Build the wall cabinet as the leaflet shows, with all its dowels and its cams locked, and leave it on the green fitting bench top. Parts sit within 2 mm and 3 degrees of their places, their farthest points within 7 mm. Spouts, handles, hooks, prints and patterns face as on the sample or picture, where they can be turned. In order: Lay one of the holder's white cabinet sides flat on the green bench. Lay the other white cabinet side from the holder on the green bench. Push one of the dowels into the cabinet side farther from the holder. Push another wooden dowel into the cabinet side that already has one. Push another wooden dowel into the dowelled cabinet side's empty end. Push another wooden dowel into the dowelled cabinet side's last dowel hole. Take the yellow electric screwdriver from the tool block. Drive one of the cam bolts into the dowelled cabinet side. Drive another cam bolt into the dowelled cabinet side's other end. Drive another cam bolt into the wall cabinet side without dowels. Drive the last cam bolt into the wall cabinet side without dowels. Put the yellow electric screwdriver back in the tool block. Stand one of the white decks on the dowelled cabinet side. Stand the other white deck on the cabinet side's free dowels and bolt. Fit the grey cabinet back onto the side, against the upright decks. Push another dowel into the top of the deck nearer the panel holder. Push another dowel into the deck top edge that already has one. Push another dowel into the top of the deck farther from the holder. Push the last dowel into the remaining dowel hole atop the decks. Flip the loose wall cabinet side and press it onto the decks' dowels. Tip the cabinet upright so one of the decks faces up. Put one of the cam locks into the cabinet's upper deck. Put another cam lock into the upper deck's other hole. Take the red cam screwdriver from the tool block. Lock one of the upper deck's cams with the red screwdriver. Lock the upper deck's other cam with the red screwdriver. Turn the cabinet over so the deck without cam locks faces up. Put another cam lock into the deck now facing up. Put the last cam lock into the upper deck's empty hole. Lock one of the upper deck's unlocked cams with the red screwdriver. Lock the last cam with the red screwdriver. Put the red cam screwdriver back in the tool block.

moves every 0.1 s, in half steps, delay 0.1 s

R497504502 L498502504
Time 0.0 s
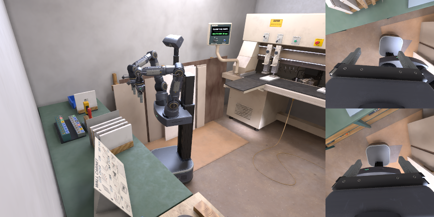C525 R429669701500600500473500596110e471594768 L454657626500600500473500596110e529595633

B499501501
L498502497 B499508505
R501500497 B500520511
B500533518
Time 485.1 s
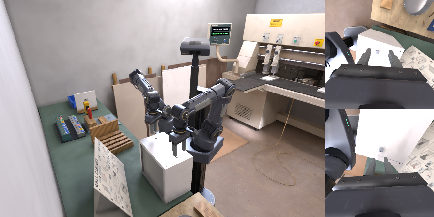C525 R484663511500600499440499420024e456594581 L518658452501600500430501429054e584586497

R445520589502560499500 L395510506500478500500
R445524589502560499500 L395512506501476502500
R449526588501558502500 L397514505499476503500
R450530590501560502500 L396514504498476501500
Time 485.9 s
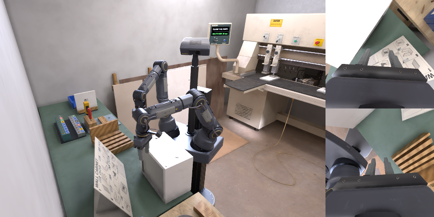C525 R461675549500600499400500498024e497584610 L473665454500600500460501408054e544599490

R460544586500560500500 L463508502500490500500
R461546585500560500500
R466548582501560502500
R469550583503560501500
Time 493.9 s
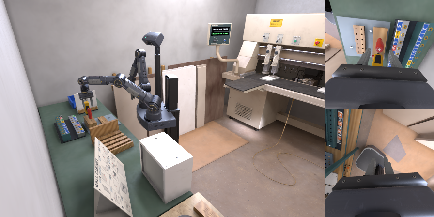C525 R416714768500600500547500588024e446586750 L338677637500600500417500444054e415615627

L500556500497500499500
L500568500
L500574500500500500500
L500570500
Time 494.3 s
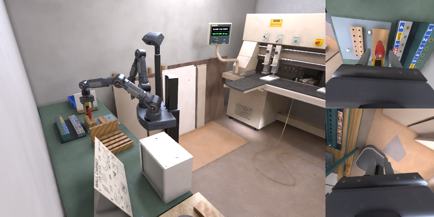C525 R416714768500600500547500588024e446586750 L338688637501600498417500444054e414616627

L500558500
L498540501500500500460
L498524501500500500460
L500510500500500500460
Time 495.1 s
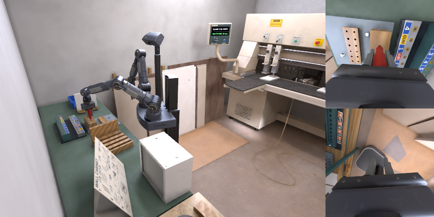C525 R416714768500600500547500588024e446586750 L338701637500600499417500444027e412620627

hold
hold
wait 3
L501480502
L501458502
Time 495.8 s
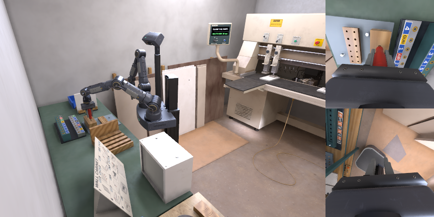C525 R416714768500600500547500588024e446586750 L338701637501600499417500444027e412620627

L498440501
L500432500
L502426499
L507426493
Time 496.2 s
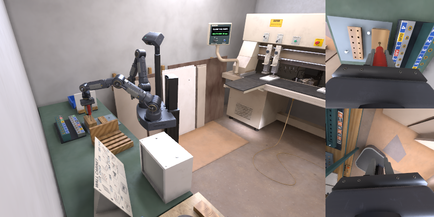C525 R416714768500600500547500588024e446586750 L338692637500600499417500444027e414616627

L525432472500502500500
L545450448500504500500
L561460431
L568466424500504500500
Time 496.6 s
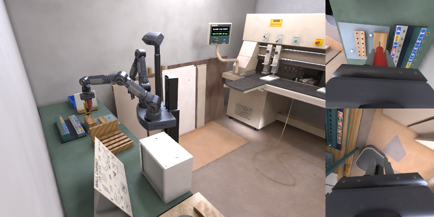C525 R416715768500600500547500588024e446586750 L344676631500600499416500446027e421608623

L568468424
L567468423499504498500e567458449
L569468422499504498500
L570468423
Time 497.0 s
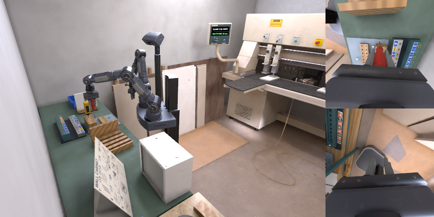C525 R416714768500600500547500588024e446586750 L358668614500600499415499448027e435597612

L568468424500504500500
L567468423
L567470425499504498500
L568468424499504498500
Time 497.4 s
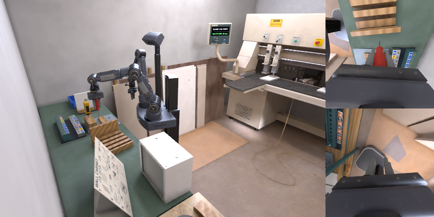C525 R416714768500600500547500588024e445586750 L373661597499600499413499450027e450591604

L567468425501504497500
L566468424500504500500
L567468423500504500500
L567468423
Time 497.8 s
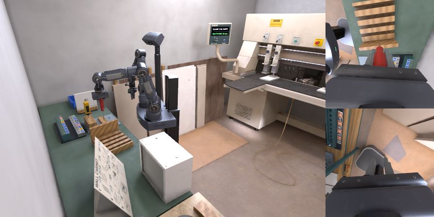C525 R416714768500600500547500588024e445586750 L388654580500600500412499453027e464588599

L566468424499504498500
L567468425499504498500
L567468425500504500500
L567468423500504500500
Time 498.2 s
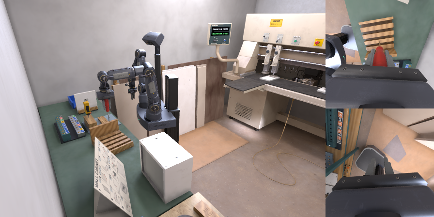C525 R416714768500600500547500588024e445586750 L403647563500600500410499455027e474587597

L567468423499504498500
L566468424499504498500
L564468425
L566470424500502500500
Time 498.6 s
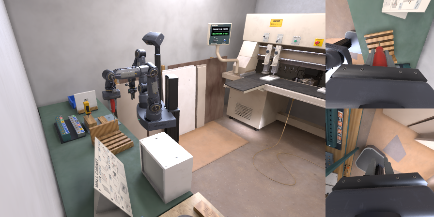C525 R416714768500600500547500588024e445586750 L418640546500600500409499458027e479587596

L563472428500504500500
L559472432499504498500
L547476447499502498500
L530484465500502500500
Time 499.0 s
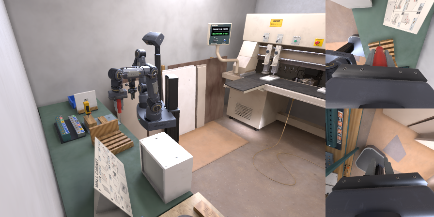C525 R416714768500600500547500588024e445586750 L432634530499600500408499460027e477588593

L514492482
hold
L497502502499500498500
hold
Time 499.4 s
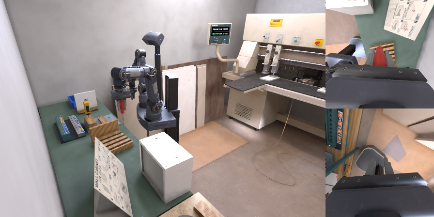C525 R416714768500600500547500588024e445586751 L437631525499600500408499461027e476589591

hold
B500506503
B499517510
B497529517
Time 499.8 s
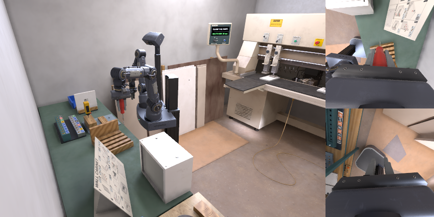C525 R416715768500600500547500588024e445586750 L437631525500600500408500461027e476589590

B496540524
B496550529
B495557533
B494562536
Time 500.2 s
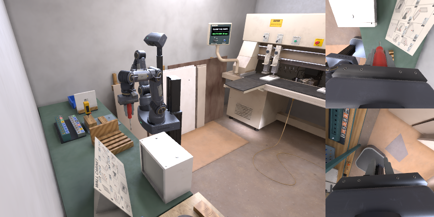C525 R416714747500600500541500591024e447586732 L454632506500600500411500455027e488589575

L501496506 B493565539
B494564538
B494561537
B494558535
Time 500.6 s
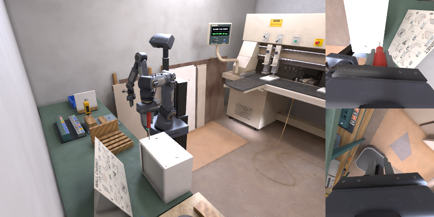C525 R420714714500600500530500595024e452586703 L484632478500600500416500445027e511589551

B495551530
B497542524
B498532519
B498519512
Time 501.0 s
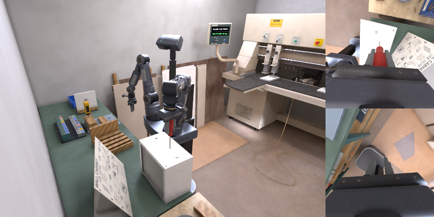C525 R426714687500600500521500598024e458586679 L512632459500600500422500438027e532589534

hold
hold
hold
hold
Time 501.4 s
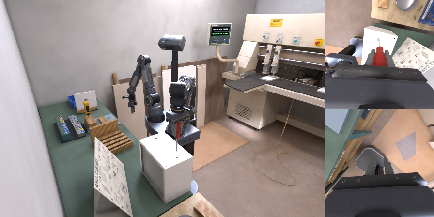C525 R427715682500600500519500598024e461586674 L518632456500600500423500436027e536589530

hold
hold
hold
L510500501
